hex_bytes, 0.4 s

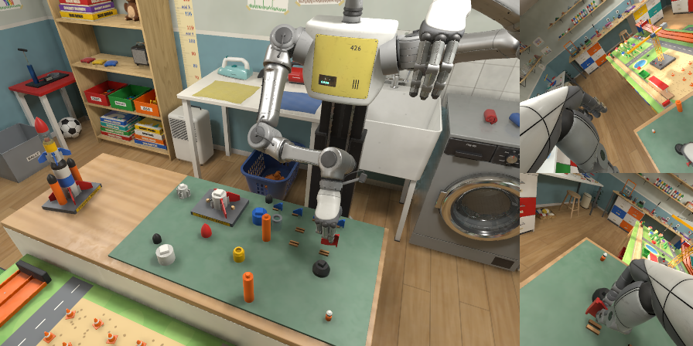R 203 743 676, 9 100 -4, -37 0 -93, 0, tips 17 42 134, 18 57 136, 7 48 69, -11 45 61. L 312 235 624, 0 100 0, 39 0 92, 104, tips 9 10 133, 25 -112 135, 7 -113 135, -11 -113 131. Base. Camera 830, -1 59 81, 100 1 0

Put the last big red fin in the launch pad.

6417D73F381C80C64AFFF80080080080080080080080D7F480080A7F4800800800800800800000800800800800800800800800800800800800800800800
